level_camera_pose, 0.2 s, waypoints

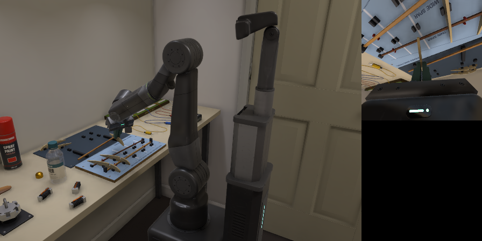R -287 542 1186, -29 86 41, -82 0 -58, 3. Base. Camera 617, 0 37 93, 100 -1 0
R428636546471586541418500442003 B500500500

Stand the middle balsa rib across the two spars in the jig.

R436637538461587532436500423000
